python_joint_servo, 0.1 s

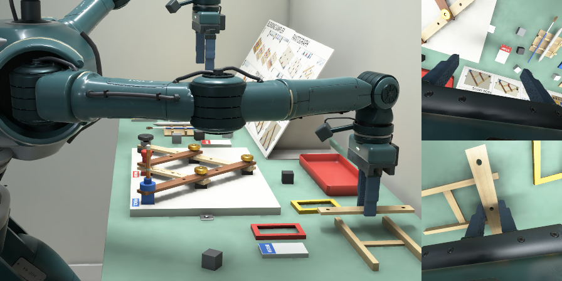R joints 92 33 -92 51 -88 91 -158, 612 -309 25, 0 -1 -100, 6 100 -1, 24. L joints 132 49 -109 102 119 -98 50, 418 235 207, 0 0 -100, 0 100 0, 110. Torso joints 243. Base. Camera 99 -1413 442, 19 95 -25, 98 -19 2
right.servo_j([1.609, 0.573, -1.611, 0.889, -1.544, 1.584, -2.763])
right.gripper.move(0.024)
left.servo_j([2.311, 0.857, -1.910, 1.778, 2.078, -1.711, 0.875])
left.gripper.move(0.110)
torso.move(0.243)
base.move(0.000, 0.000, 0.000)

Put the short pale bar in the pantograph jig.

right.servo_j([1.667, 0.565, -1.599, 0.871, -1.534, 1.649, -2.767])
right.gripper.move(0.019)
